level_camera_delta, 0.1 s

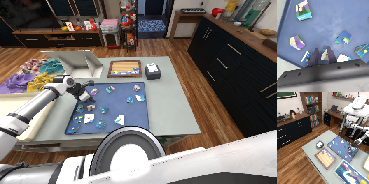R -316 540 342, 17 97 17, 68 0 -73, 27. Base. Camera 610, 0 80 60, 100 0 0

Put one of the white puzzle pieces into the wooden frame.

R481505475500500499500 B500500500
